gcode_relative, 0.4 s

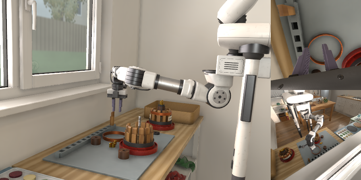R 803 -175 157, 0 0 -100, -99 -15 0, 28. Base. Camera 147 1206 494, 36 -92 -14, -93 -37 5

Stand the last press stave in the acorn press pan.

G91 G1 X52.8 Y-65.8 Z-6.8 A0.2 B0.0 C-7.1 S27.8
